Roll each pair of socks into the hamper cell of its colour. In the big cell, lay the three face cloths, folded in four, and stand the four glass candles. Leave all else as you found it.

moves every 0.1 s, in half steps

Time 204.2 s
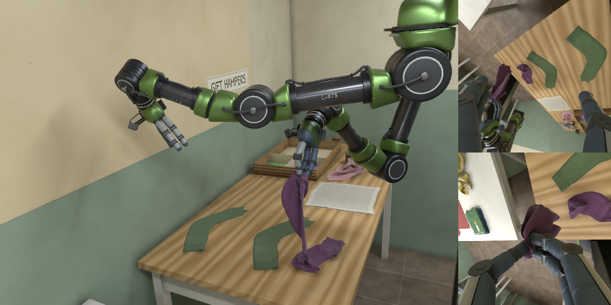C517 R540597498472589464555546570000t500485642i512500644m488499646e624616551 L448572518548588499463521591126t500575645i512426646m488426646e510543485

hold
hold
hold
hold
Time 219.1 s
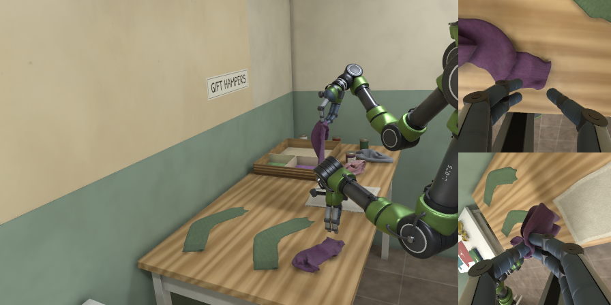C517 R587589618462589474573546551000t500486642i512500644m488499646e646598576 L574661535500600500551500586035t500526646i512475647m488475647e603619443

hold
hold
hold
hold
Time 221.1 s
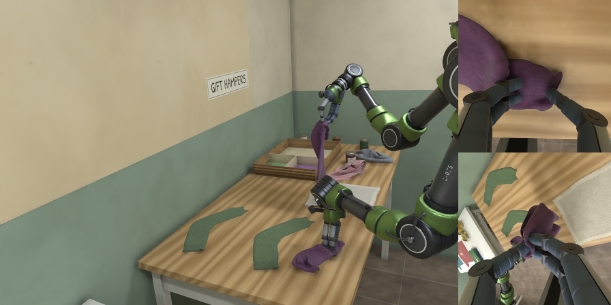C517 R587589618462589474573546551000t500486642i512500644m488499646e646598576 L572677534500600500554500584035t500526645i512475647m488475647e602619443

Lt500496500i500505500m500505500
Lt500495500m500506500
Li500505500
Lt500495500i500505500m500506500
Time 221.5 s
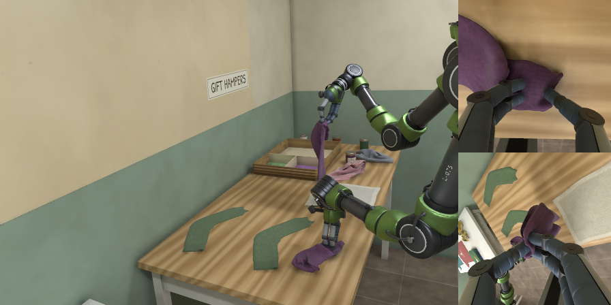C517 R587589618462589474573546551000t500486642i512500644m488499646e645598576 L572677535500600500554500584026t500522645i512479647m488479647e602619443

Lt500496500i500505500m500505500
Lt500496500i500505500m500505500
Lt500496500i500505500m500505500
Lt500496500i500505500m500505500
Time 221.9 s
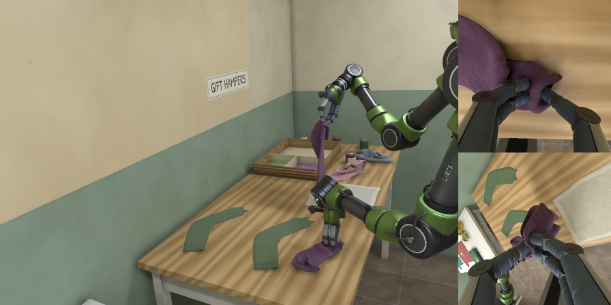C517 R587589618462589474573546551000t500486642i512500644m488499646e646598576 L572677535500600500554500584015t500517645i512485647m488485647e602619443

Lt500496500i500505500m500505500
Lt500496500i500505500m500505500
Lt500496500i500505500m500505500
Lt500496500i500505500m500505500
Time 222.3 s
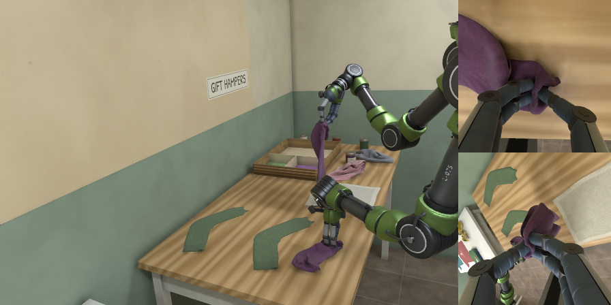C517 R587589618462589474573546551000t500486642i512500644m488499646e646598576 L572677535500600500554500584005t500513645i512490646m488491647e602619443

Lt500496500i500505500m500505500
Lt500496500i500505500m500505500
Lt500496500i500505500m500505500
Lt500501500i500506500m500506500
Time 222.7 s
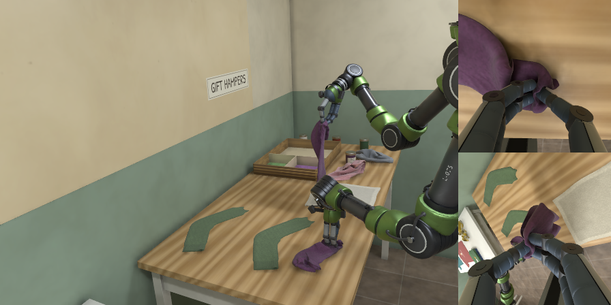C517 R587589618462589474573546551000t500486642i512500644m488499646e646598576 L572677535500600500554500584000t500511646i512494647m488494647e602619443

Li500506500m500506500
Lt500494497i500505497m500505497
Lt500483493i500511494m500511494
Lt500475487i500517490m500517490
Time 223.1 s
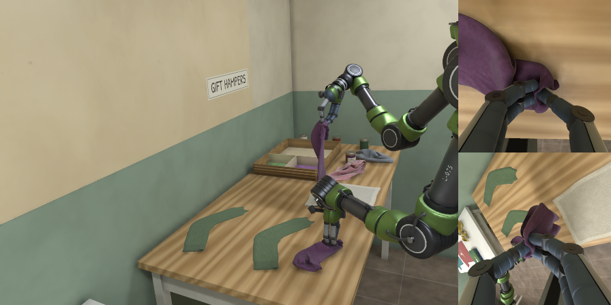C517 R587589618462589474573546551000t500486642i512500644m488499646e645598576 L572677535500600500554500584000t500511645i512496646m488496646e602619443

Lt500475487i500518490m500518490
hold
hold
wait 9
L497490490500498500500
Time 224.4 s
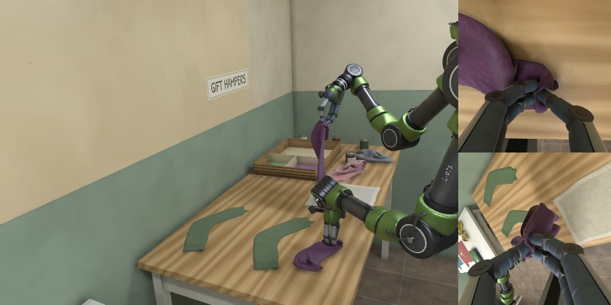C517 R587589618462589474573546551000t500486642i512500644m488499646e646598576 L572677535500600500554500584000t500510645i512497646m488496646e602619443

L494476485502498499500
L488452479504496499500
L482432474506496498500
L481420470505494496500
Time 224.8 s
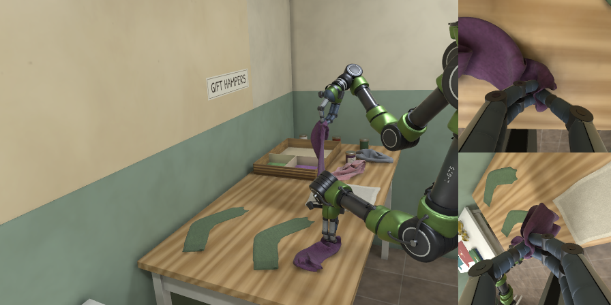C517 R587589618462589474573546551000t500486642i512500644m488499646e645598576 L570670532501600502553498585000t500510645i512497646m488496646e603620441

L478416467505494496500
L478418467505494496500
L476418465505494496500
L474418466505494496500
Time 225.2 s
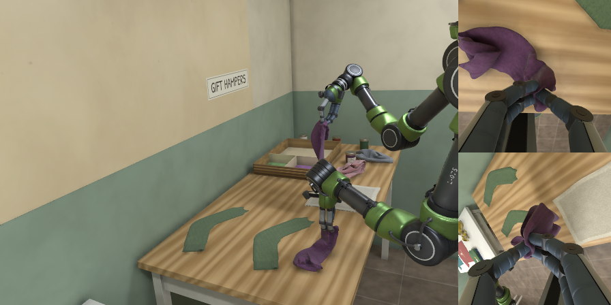C517 R587589618462589474573546551000t500486642i512500644m488499646e646598576 L566657527503600505550494587000t500510645i512497646m488496646e603620438

L471418464505494496500
L469420463507492496500
L465420464509492495500
L464422462509492495500
